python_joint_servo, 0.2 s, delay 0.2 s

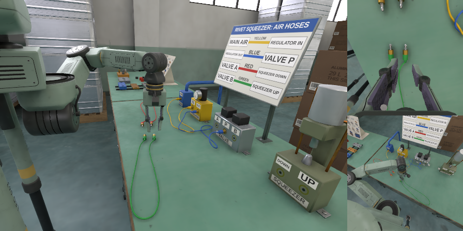R joints -73 108 72 134 65 90 52, 545 8 70, 0 0 -100, 90 -43 -1, 30. Torso joints 581. Base. Camera 246 -564 382, 52 76 -38, 83 -55 4
arm.servo_j([-1.274, 1.881, 1.256, 2.333, 1.129, 1.578, 0.911])
arm.gripper.move(0.030)
torso.move(0.581)
base.move(0.000, 0.000, 0.000)

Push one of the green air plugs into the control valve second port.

arm.servo_j([-1.270, 1.855, 1.316, 2.360, 1.191, 1.546, 0.908])
